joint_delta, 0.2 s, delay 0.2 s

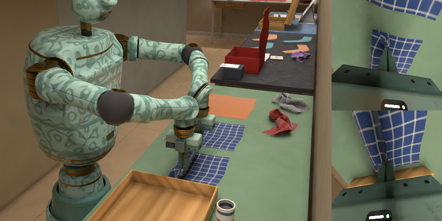R joints 100 25 -108 98 -117 85 -41, 480 -90 861, 0 1 -100, 100 0 0, 2. L joints 95 23 -102 96 112 -92 9, 485 80 862, 0 0 -100, 100 -3 0, 2. Torso joints 286. Base. Camera 807 -1144 1512, -32 87 -38, 94 35 0

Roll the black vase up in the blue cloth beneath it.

R483487494461496485485498 L478487503455483510468498 B500500500
